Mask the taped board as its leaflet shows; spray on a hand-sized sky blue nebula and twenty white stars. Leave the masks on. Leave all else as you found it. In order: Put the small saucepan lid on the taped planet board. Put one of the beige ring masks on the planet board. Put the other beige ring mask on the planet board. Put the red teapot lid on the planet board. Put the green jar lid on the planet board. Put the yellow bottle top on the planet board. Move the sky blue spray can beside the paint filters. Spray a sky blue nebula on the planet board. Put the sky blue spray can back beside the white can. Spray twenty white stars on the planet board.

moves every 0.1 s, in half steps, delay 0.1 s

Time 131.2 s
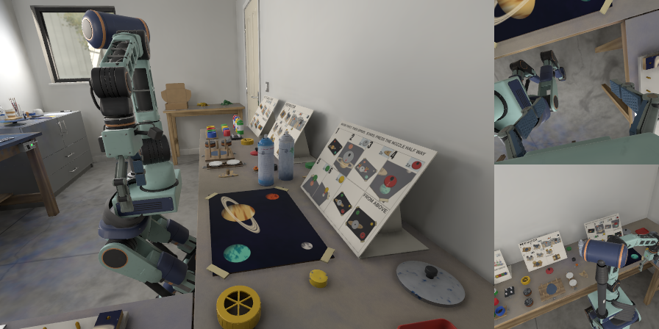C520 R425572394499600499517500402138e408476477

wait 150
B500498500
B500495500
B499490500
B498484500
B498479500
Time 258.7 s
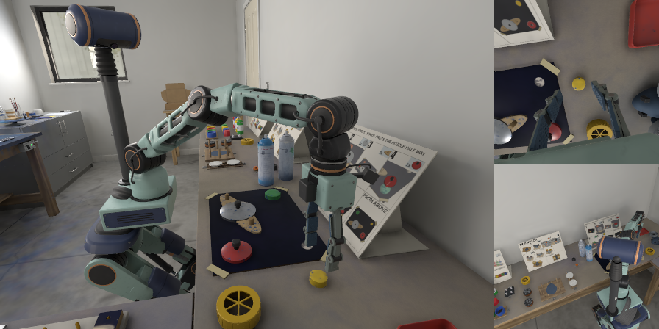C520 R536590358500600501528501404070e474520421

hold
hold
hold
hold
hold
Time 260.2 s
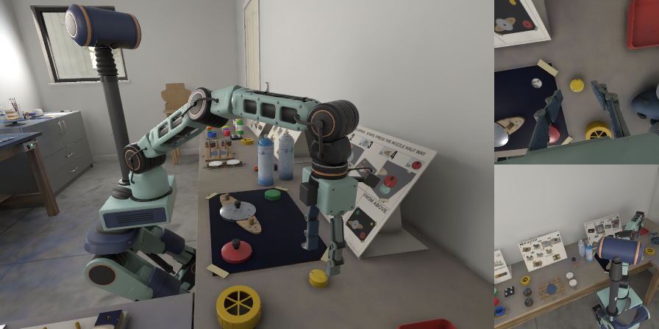C520 R536590358500600500528500404070e474522420

hold
hold
hold
R500510500
R497524500
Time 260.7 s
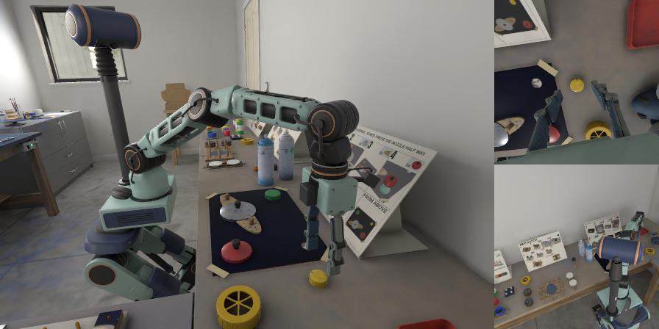C520 R536591357500600500528500404070e474522420

R496542501
R496552501
R498548501
R498532501
R500514500
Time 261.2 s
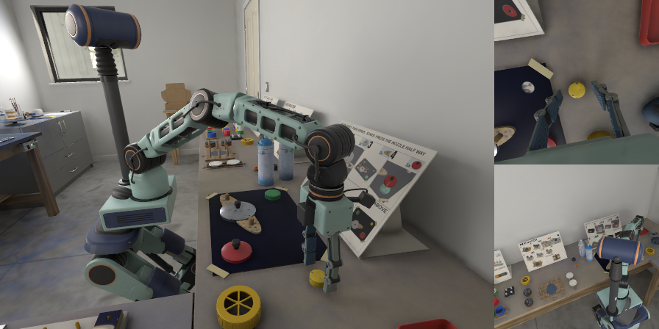C520 R536602357500600500528500404070e475522421

R500504500
hold
R500500500500500500460
R500500500500500500460
R500500500500500500460
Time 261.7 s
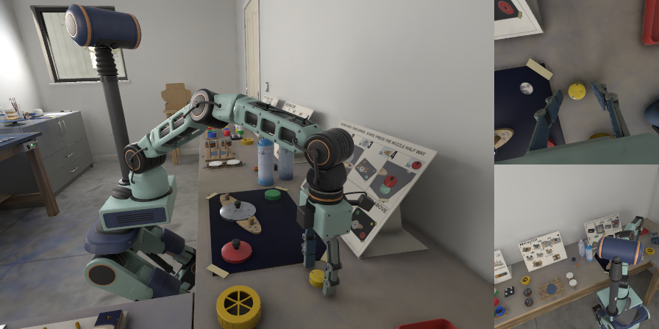C520 R536603358500600500528500404066e475522421

R500500500500500500467
hold
hold
hold
hold
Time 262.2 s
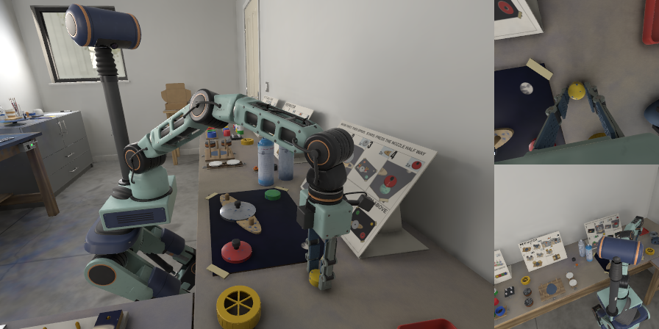C520 R536603358500600500528500404037e475522421

hold
hold
hold
hold
hold
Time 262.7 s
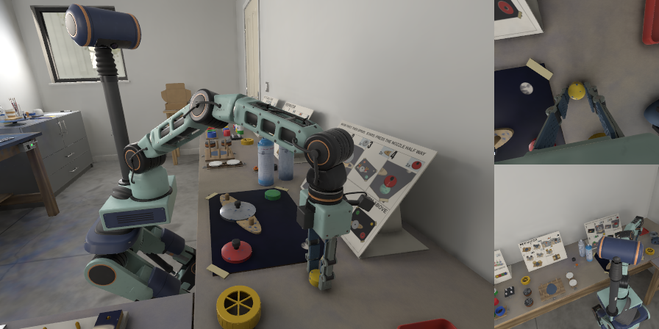C520 R536603358500600500528500404037e475522421

hold
hold
hold
R500488500e503502505
R500472500e502496506
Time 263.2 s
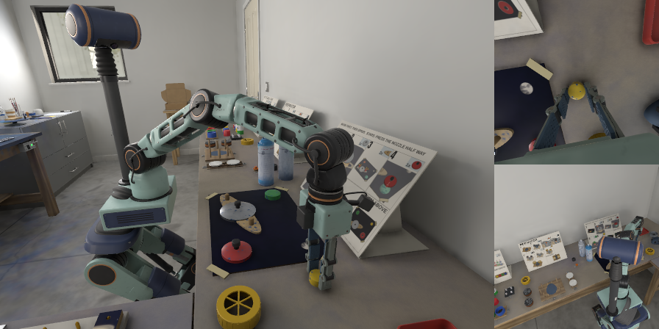C520 R535603358500600500528500404037e475522421

R501448509500504500500e496486508
R501434522500508500500
R499444554501518502500
R500466583501528502500
R501486598500532503500
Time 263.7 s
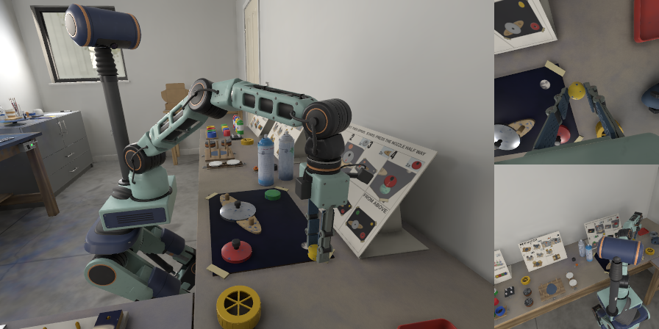C520 R536590366500600500518500402037e474516426

R501502598500534503500
R499526579501528502500
R499542554501518502500
R500542527
R501532512500504500500
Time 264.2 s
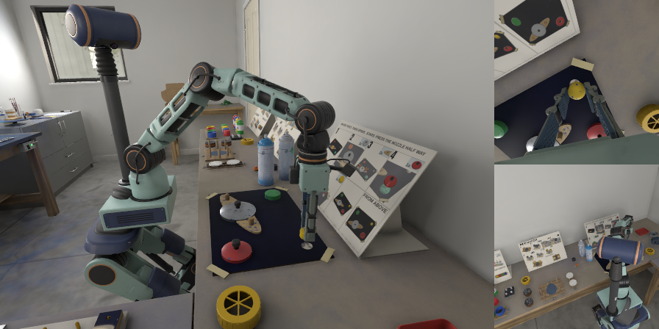C520 R536595386499600500494500400037e472506443

R500516500
hold
hold
hold
hold
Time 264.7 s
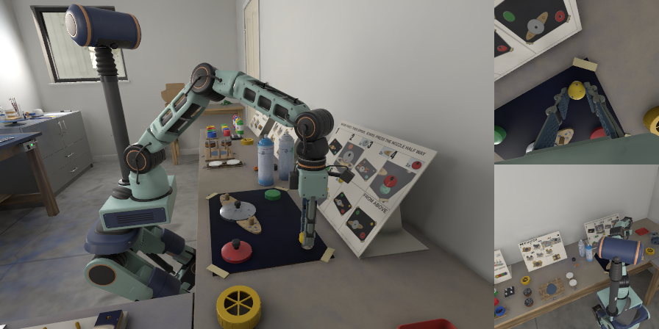C520 R536598387500600500493500400037e473506444

hold
hold
hold
hold
hold
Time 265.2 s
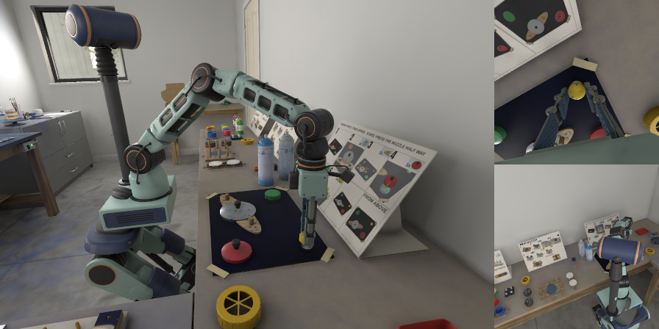C520 R536598387500600500493500400037e473506444

hold
hold
R500508500
R501516502
R501520502
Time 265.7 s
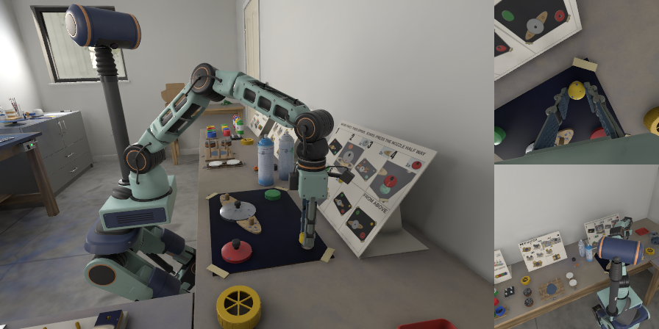C520 R536599387500600500493500400037e473506444

R500518500500500500519
R500510500
hold
hold
hold
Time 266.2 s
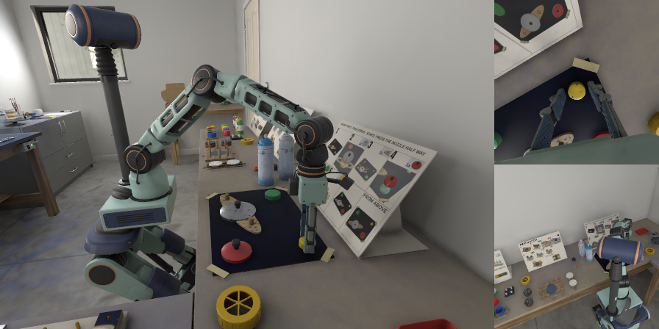C520 R536602387500600500493500400056e474507444

hold
hold
hold
hold
hold
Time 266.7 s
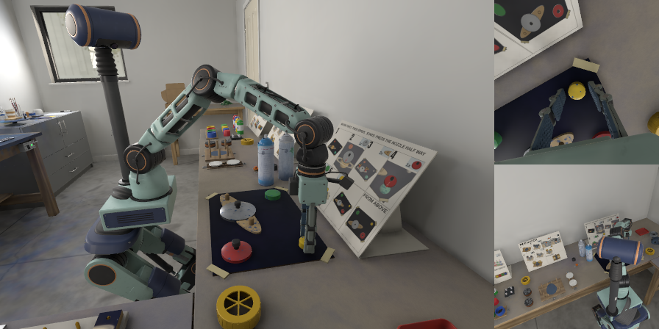C520 R536602387500600500493500400056e474507444

hold
hold
hold
hold
hold
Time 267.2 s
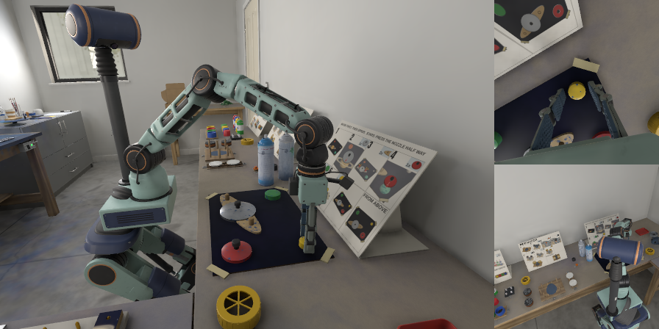C520 R536602387500600500493500400056e474507444

hold
hold
hold
hold
hold
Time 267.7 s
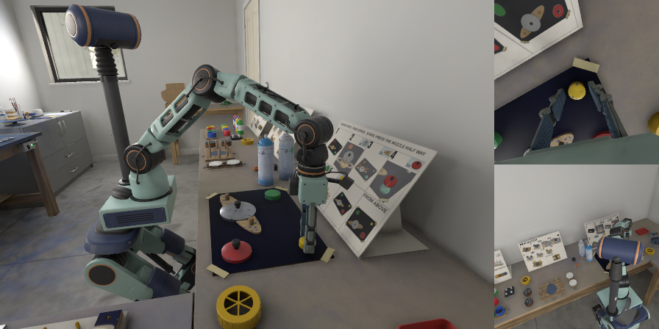C520 R536602387500600500493500400056e474507444

hold
hold
hold
hold
hold
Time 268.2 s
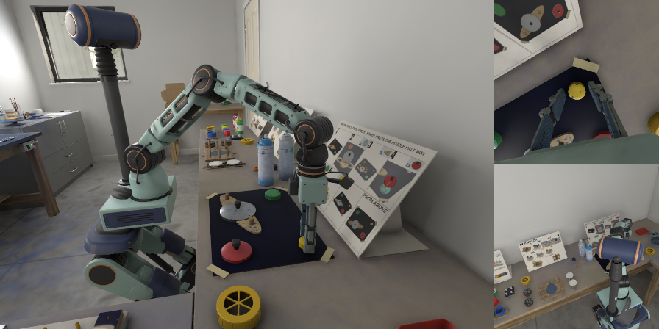C520 R536602387500600500493500400056e474507444

hold
hold
hold
hold
hold
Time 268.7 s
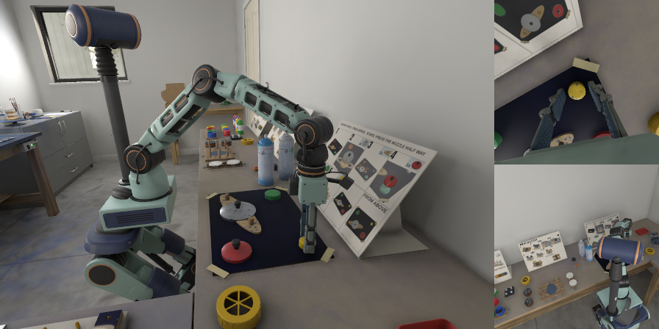C520 R536602387500600500493500400056e474507444

hold
hold
hold
hold
hold
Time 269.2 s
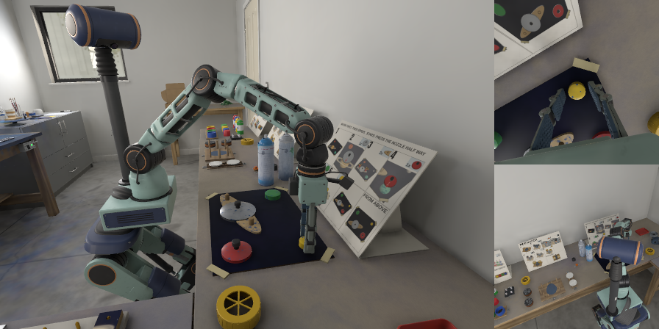C520 R536602387500600500493500400056e474507444

hold
hold
hold
hold
hold
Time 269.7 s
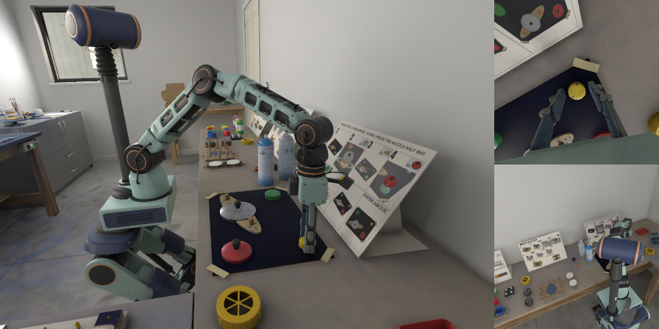C520 R536602387500600500493500400056e474507444

hold
hold
hold
hold
hold
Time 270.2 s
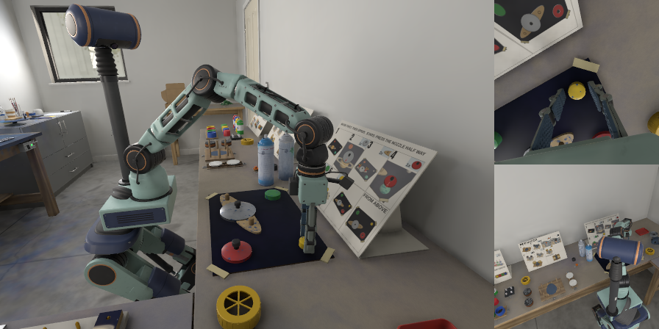C520 R536602387500600500493500400056e474507444

hold
hold
hold
hold
hold
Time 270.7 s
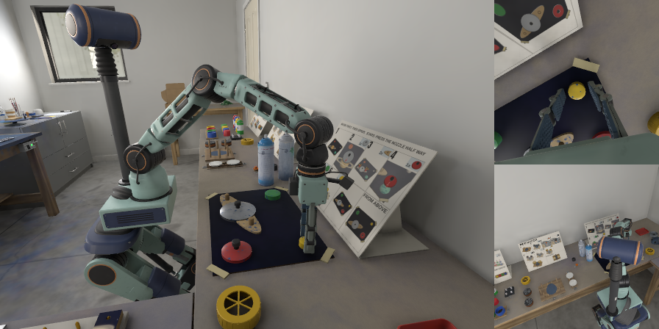C520 R536602387500600500493500400056e474507444

hold
hold
hold
hold
hold
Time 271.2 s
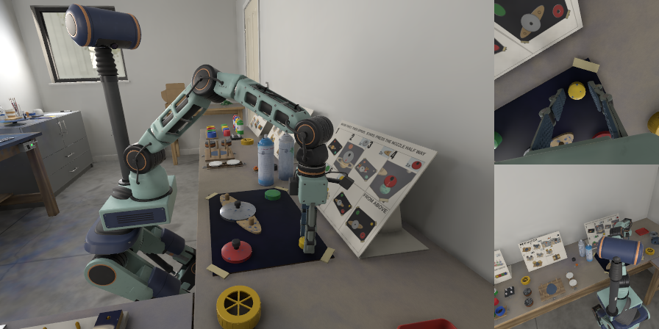C520 R536602387500600500493500400056e474507444

hold
hold
hold
hold
hold
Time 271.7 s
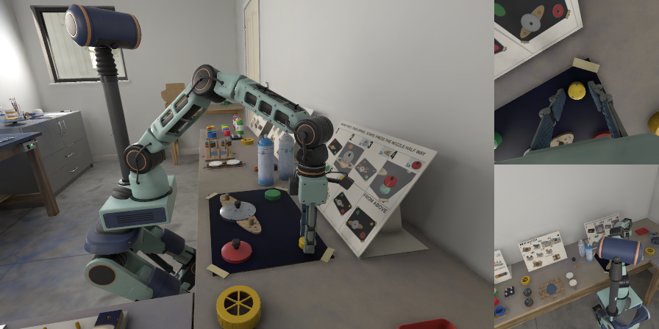C520 R536602387500600500493500400056e474507444

hold
hold
hold
hold
hold
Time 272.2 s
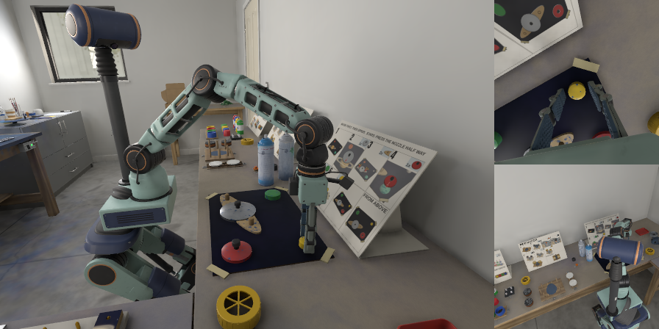C520 R536602387500600500493500400056e474507444

R500498500
R500488500
R499476506
R498456521
R494442541500502500504
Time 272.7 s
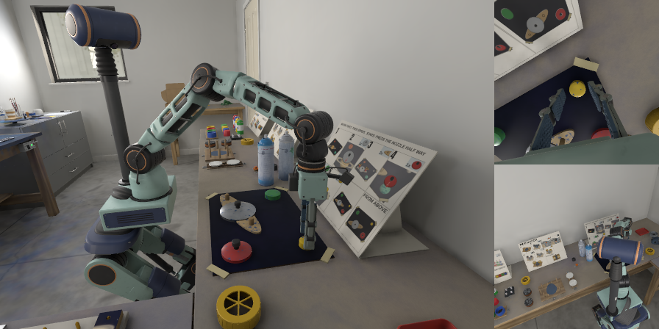C520 R536598388500600500493500400056e473506444

R489442564500504500500e469460546
R483450583500504500505e463456558
R484456592501504502500
R485456594501504502503
R486456591501504502500
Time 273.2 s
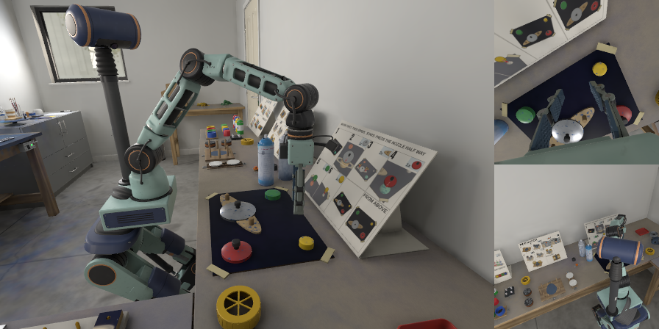C520 R532584408500600500489500401064e463495457

R485452594501504502503
R486450591501504502500
R486450591501504502503
R488448590501506502500
R489446589501506502503
